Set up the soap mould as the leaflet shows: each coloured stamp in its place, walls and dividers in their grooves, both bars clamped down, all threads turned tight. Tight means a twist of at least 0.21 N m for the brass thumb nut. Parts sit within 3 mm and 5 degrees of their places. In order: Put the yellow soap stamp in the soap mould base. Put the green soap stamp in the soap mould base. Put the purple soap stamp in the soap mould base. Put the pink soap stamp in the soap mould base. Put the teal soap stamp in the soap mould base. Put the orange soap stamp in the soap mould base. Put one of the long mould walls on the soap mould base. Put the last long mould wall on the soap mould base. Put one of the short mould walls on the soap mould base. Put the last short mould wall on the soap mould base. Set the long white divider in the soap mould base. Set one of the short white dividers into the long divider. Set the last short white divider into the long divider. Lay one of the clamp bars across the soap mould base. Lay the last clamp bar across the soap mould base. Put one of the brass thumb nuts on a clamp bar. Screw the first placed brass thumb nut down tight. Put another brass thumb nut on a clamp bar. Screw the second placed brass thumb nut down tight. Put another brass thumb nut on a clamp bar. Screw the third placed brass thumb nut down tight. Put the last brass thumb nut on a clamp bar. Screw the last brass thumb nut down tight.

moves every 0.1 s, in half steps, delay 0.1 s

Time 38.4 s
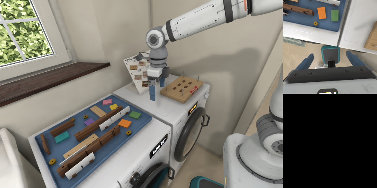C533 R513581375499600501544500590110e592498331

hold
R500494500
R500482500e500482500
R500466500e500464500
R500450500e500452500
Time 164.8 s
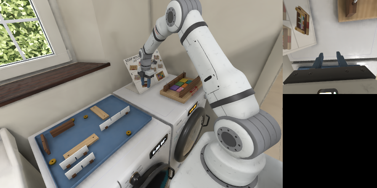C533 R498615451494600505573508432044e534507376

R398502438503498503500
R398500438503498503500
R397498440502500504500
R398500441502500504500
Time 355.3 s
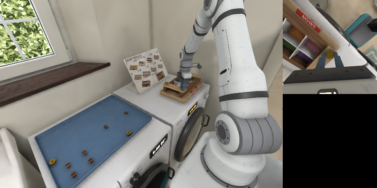C533 R564619443500600500508500400027e565498374

R500500497498574499500
R501500498498572499500
R500500497498548499500
hold
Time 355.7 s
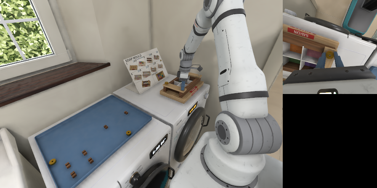C533 R564619443500600500461500408027e564498374

hold
hold
R500498497500502500510
R500498497500502500509
hold
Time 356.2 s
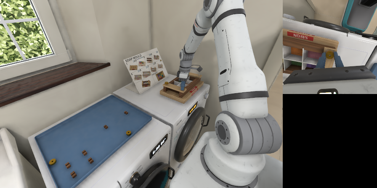C533 R564619443501600500458500409030e564498374

R500500500
hold
hold
hold
R498478499
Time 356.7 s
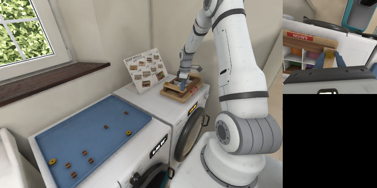C533 R564619443500600500457500410036e564498374

R494458495500498500497
R469446481500492500500
R444452465499486502500
R418472449500482500500
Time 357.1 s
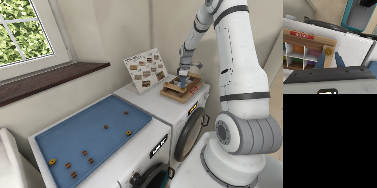C533 R562613441500600500459500409033e563495370

R405494439500480500500
R401506435500480500500
R399508437499480502500
R399508437499478502500
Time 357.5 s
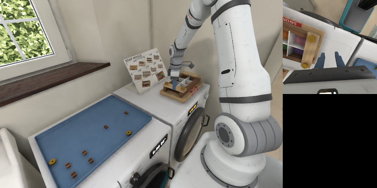C533 R544610430501600501472501404033e556490361

R398510436499478502500
R399510437500478500500
R399510437500478500500
R399508437499478502500
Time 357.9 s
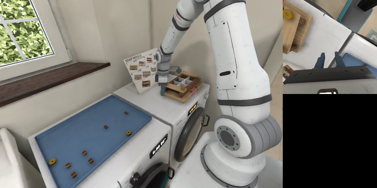C533 R523612418501600500486501401033e547488356

R399508437499480502500
R399510437499480502500
R399510437500478500500
R399510437500478500500
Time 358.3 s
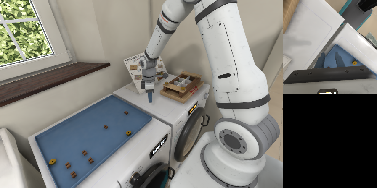C533 R503614405500600500501500400033e537488351

R399508437499478502500
R399508437499478502500
R398510438499478502500
R397510437499480502500
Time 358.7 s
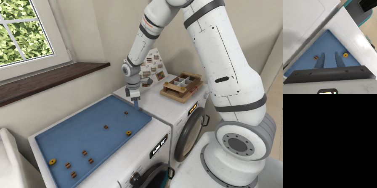C533 R482615392501600500517500401033e527490346

R397510437499480502500
R399508437499478502500
R399508437500478500500
R398510438500478500500
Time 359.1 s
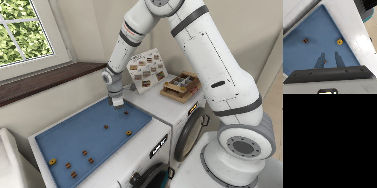C533 R461617379501600500531500405033e516494342

R397510437499478502500
R398510438499478502500
R399508437499480502500
R399510437500480503500
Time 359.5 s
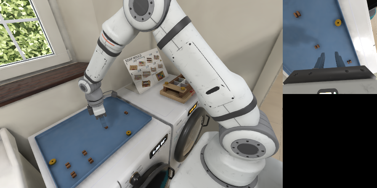C533 R440619366501600500546500411033e504500337

R398510436500478503500
R399510437500478500500
R397508437500478500500
R398510438499478502500
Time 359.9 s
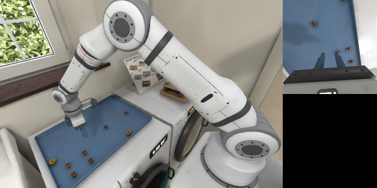C533 R420621354501600500558500419033e492509331

R398510438499478502500
R401512438499480502500
R404514441499480502500
R421524449499484502500
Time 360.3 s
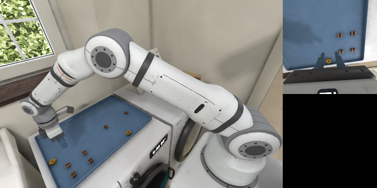C533 R399623341501600500570500429033e480523325

R441534462502488501500
R467542481502494501500
R489542494
R502528501499500502500
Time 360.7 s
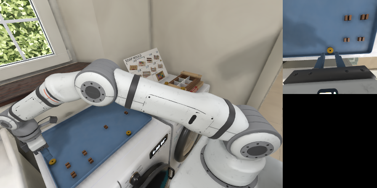C533 R386629333501600501576500435033e472538321

R502510501
hold
hold
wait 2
R503512497
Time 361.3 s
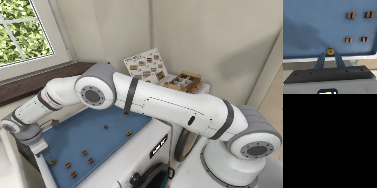C533 R386633333500600500576500435033e472540321

R504524495
R504532495
R501530498
R500528500
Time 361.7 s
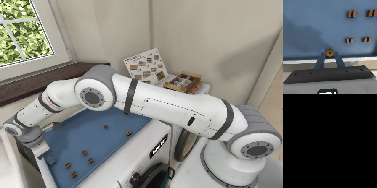C533 R387637332500600500576500435033e471541321

R500522500
R500512500
R500504500
hold
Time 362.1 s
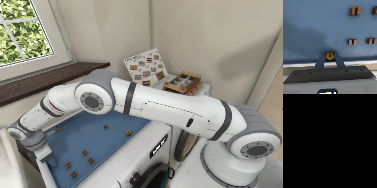C533 R387642332500600500576500435033e470544321

R500500500500500500467
hold
hold
hold
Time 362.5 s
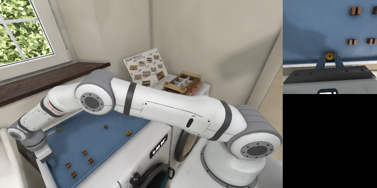C533 R387642332500600500576500435027e470544321

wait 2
R500478500
R503458503
R512440507
R525440517500498500500
